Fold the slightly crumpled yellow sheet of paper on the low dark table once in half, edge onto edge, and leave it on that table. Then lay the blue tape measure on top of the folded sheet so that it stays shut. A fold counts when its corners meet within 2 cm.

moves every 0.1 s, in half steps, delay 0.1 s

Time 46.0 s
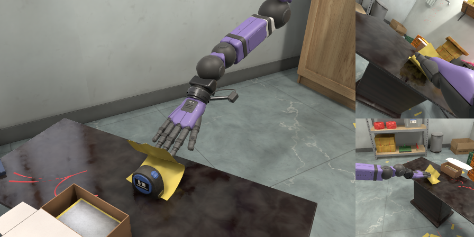C532 R505635419487597478448474418026t556604574i526640593m505650597r482642592l461620581e578568512

R499512494m500500499
Rm500501499
R500500500499500502500m500500499
hold
Rm500499501
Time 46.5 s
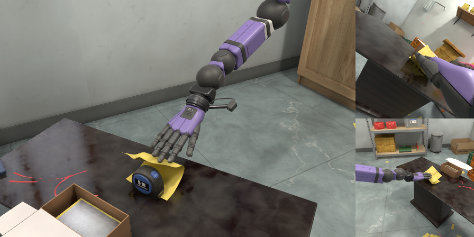C532 R504638418484595474449469420026t556604574i526640593m505650596r482642592l461620581e577568511

hold
hold
hold
R498516499496500502500
R498530496491500506500
R496538495487500508500
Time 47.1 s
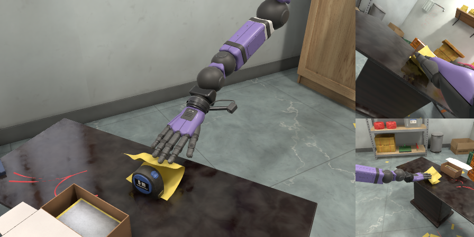C532 R504640417483594472450467420026t556604574i526640593m505650597r482642592l461620581e577568511

R498536496487500508500
R498534496489500505500
R498532496492500504500
R496528495492500504500
R498526496494500506500
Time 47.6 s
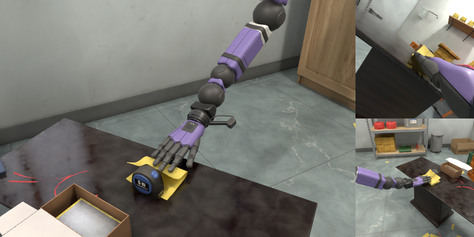C532 R503649416477590463452457424026t556604574i526640593m505650597r482642592l461620581e573569508

R498520499495500504500
R498518499496500502500
R497516498
R498514496497500501500
R499510497
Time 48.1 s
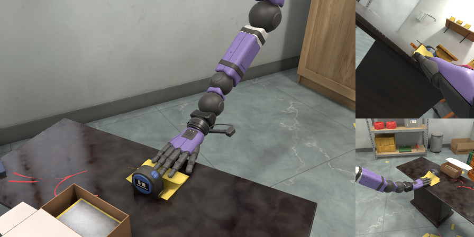C532 R502653415475588459453452426026t556604574i526640593m505650597r482642592l461620581e569569504

hold
hold
R502504501
R502492504507502497500t500499501
R504478508511502495500
R508460510513500494500
